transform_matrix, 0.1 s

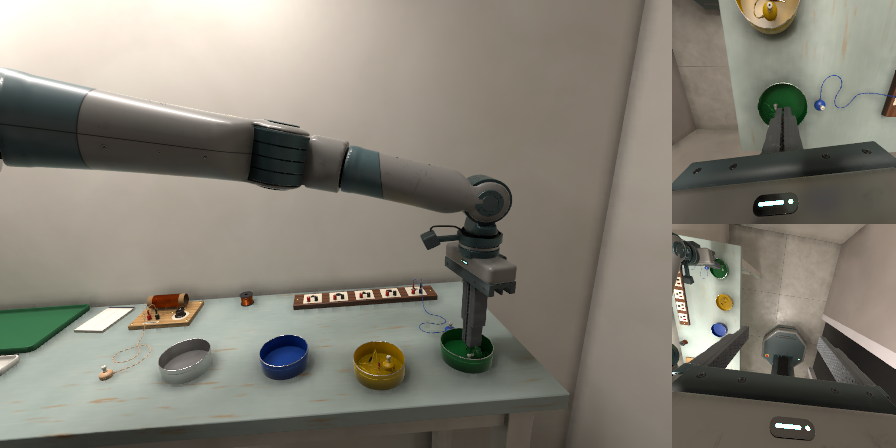R 597 89 504, 0 0 -100, 0 -100 0, 128. L 748 449 39, -1 0 -100, -15 99 0, 3. Camera 500 -37 405, 2 96 -27, 100 -4 -6
right matrix: 1.000 0.000 -0.002 0.597 0.000 -1.000 -0.002 0.089 -0.002 0.002 -1.000 0.504; gripper: 0.128
left matrix: -0.988 -0.153 -0.007 0.748 -0.153 0.988 -0.001 0.449 0.007 0.000 -1.000 0.039; gripper: 0.003

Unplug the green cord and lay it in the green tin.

right matrix: 1.000 -0.001 -0.003 0.596 -0.001 -1.000 -0.002 0.089 -0.003 0.002 -1.000 0.504
left matrix: -0.988 -0.152 -0.002 0.750 -0.152 0.988 0.002 0.450 0.001 0.002 -1.000 0.038; gripper: 0.000
